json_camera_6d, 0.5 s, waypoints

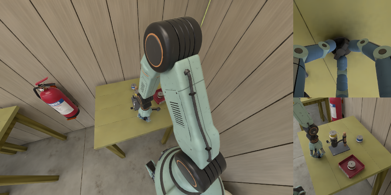R -9 155 746, 0 63 78, -45 70 -56, 23, tips 0 -20 146, 16 10 146, -17 10 146. Base. Camera 704, 0 -63 -78
{"arm": {"position": [-0.009, 0.155, 0.746], "rotation": [0.891, 0.352, -0.286, -0.454, 0.696, -0.556], "gripper": 0.023, "thumb": [0.000, -0.020, 0.146], "index": [0.016, 0.010, 0.146], "middle": [-0.017, 0.010, 0.146]}, "base": [0.000, 0.000, 0.000]}

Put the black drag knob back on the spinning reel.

{"arm": {"position": [-0.009, 0.090, 0.664], "rotation": [0.915, 0.314, -0.252, -0.403, 0.715, -0.572], "gripper": 0.008, "thumb": [0.000, 0.008, 0.130], "index": [-0.017, -0.010, 0.119], "middle": [0.017, -0.010, 0.120]}, "base": [0.000, 0.000, 0.000]}
